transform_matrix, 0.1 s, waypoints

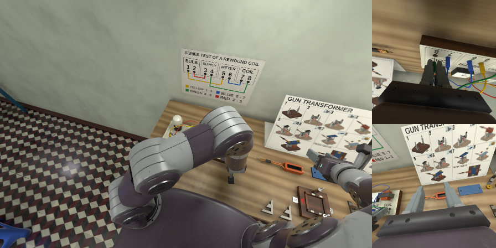R 415 -375 245, 79 1 -61, 1 -100 0, 49. L 411 -83 75, 59 -2 -81, 5 100 0, 11. Base. Camera 12 21 784, 58 19 -80, 31 -95 0
right matrix: 0.613 0.013 0.790 0.415 0.010 -1.000 0.009 -0.375 0.790 0.003 -0.614 0.245; gripper: 0.049
left matrix: -0.808 0.048 0.587 0.411 0.042 0.999 -0.025 -0.083 -0.588 0.005 -0.809 0.075; gripper: 0.011
base: 0.000 0.000 0.000

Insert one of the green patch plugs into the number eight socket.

right matrix: 0.617 0.018 0.787 0.415 0.015 -1.000 0.011 -0.374 0.787 0.005 -0.617 0.245; gripper: 0.050
left matrix: -0.810 0.048 0.584 0.411 0.041 0.999 -0.026 -0.083 -0.585 0.003 -0.811 0.069; gripper: 0.000
base: 0.000 0.000 0.001
